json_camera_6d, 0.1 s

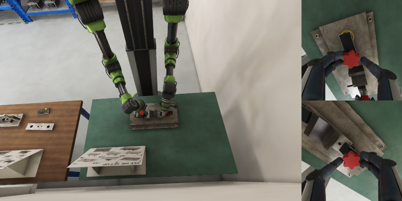R -72 94 1124, 6 47 88, -66 68 -32, 41, tips 0 -30 145, 12 28 146, -12 28 146. L 109 84 1116, 6 47 88, -32 84 -43, 41, tips 0 30 146, 12 -28 147, -12 -28 146. Base. Camera 1997, -6 -47 -88
{"right": {"position": [-0.072, 0.094, 1.124], "rotation": [0.751, 0.562, -0.347, -0.658, 0.681, -0.322], "gripper": 0.041, "thumb": [0.000, -0.030, 0.145], "index": [0.012, 0.028, 0.146], "middle": [-0.012, 0.028, 0.146]}, "left": {"position": [0.109, 0.084, 1.116], "rotation": [0.945, 0.260, -0.200, -0.323, 0.842, -0.432], "gripper": 0.041, "thumb": [0.000, 0.030, 0.146], "index": [0.012, -0.028, 0.147], "middle": [-0.012, -0.028, 0.146]}, "base": [0.000, 0.000, 0.000]}

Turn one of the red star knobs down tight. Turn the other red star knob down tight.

{"right": {"position": [-0.072, 0.096, 1.122], "rotation": [0.684, 0.621, -0.384, -0.727, 0.625, -0.285], "gripper": 0.034, "thumb": [0.000, -0.026, 0.145], "index": [0.012, 0.024, 0.146], "middle": [-0.012, 0.024, 0.146]}, "left": {"position": [0.109, 0.086, 1.116], "rotation": [0.911, 0.332, -0.246, -0.408, 0.814, -0.413], "gripper": 0.033, "thumb": [0.000, 0.027, 0.146], "index": [0.012, -0.024, 0.146], "middle": [-0.012, -0.026, 0.146]}, "base": [0.000, 0.000, 0.000]}
